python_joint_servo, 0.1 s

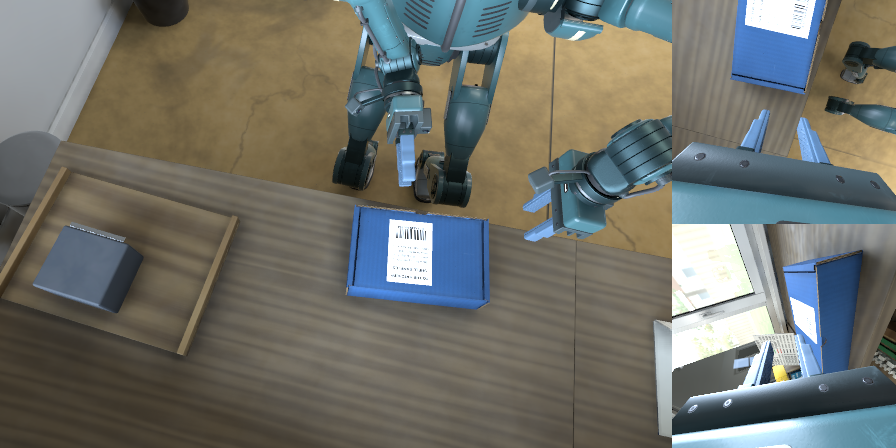R joints 138 -2 -139 141 -156 82 67, 429 -32 135, 94 23 -24, -24 -2 -97, 32. L joints 116 45 -102 98 113 -83 -36, 477 172 160, 7 -20 -98, -100 -6 -6, 40. Torso joints 242. Base. Camera 799 -95 828, -35 -5 -93, -19 98 2
right.servo_j([2.401, -0.031, -2.428, 2.461, -2.729, 1.437, 1.168])
right.gripper.move(0.032)
left.servo_j([2.024, 0.788, -1.782, 1.704, 1.972, -1.443, -0.620])
left.gripper.move(0.040)
torso.move(0.242)
base.move(0.000, 0.000, 0.000)

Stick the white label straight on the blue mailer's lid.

right.servo_j([2.450, 0.069, -2.482, 2.494, -2.778, 1.343, 1.139])
right.gripper.move(0.042)
left.servo_j([2.025, 0.783, -1.782, 1.704, 1.971, -1.444, -0.615])
